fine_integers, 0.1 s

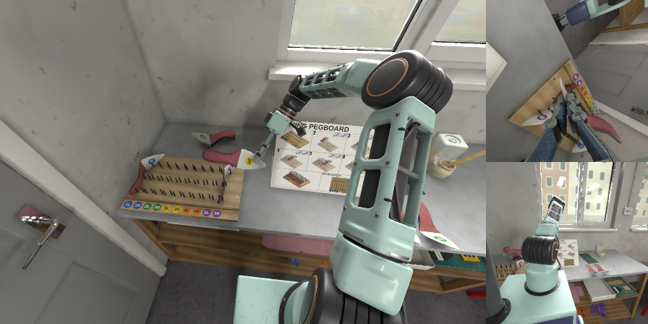R 502 140 209, -42 46 -78, -79 23 56, 3. Base. Head 6 49. Camera -2 143 757, 66 7 -75, 10 -99 0
50186,13966,20857,16070,-23848,-9936,282,0,0,0,1011,8516

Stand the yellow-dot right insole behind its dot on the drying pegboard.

53191,18665,19878,19717,-22225,-8461,0,-1,-6,0,982,8502
